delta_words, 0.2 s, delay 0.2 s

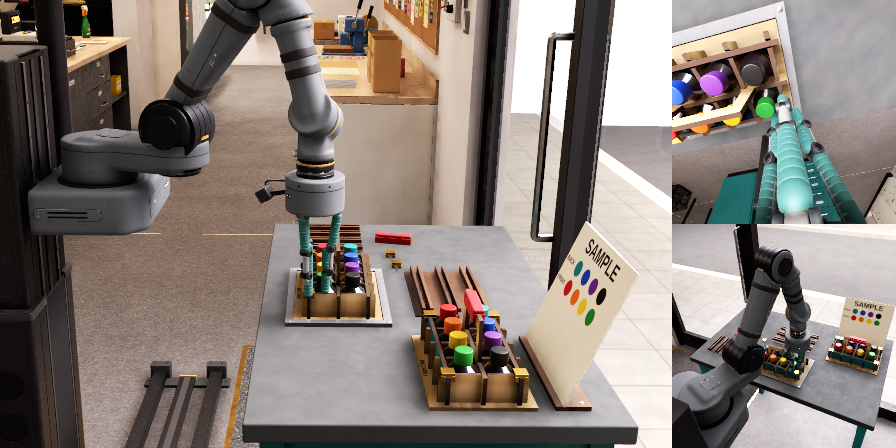R -28 555 1407, 0 100 1, 51 1 -86, 23. Base. Camera 620, 1 30 95, 100 -2 0

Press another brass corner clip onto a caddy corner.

R down 13 close 23 B500500500
